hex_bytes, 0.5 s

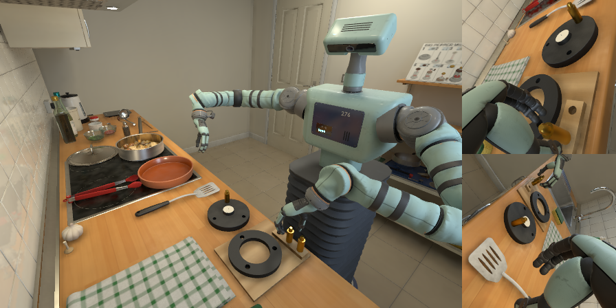R -132 367 819, -28 95 -13, 43 0 -90, 44, tips 12 11 104, 18 68 105, 4 67 105. L 169 470 470, 0 100 0, 100 0 1, 35, tips 12 -16 104, 18 -63 106, 4 -63 105. Base. Camera 1437, 0 44 90, 100 1 0

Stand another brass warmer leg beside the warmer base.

8008008008008008007528008008008008008008008008007FB80486D800800800B8E7FE78B80080086780080085A800800800800
